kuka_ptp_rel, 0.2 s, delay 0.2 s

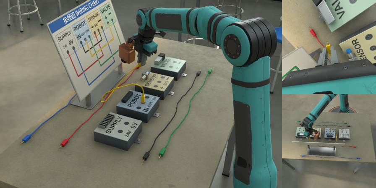R joints 34 10 97 1 60 -106, 677 -411 83, 20 -12 -97, -93 30 -22, 12. Camera 40 865 835, 38 -75 -54, -89 -45 1

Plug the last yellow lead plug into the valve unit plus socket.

PTP_REL {A1 3.73, A2 -0.44, A3 -0.10, A4 7.46, A5 2.55, A6 -1.58}
GRIP(0.0)
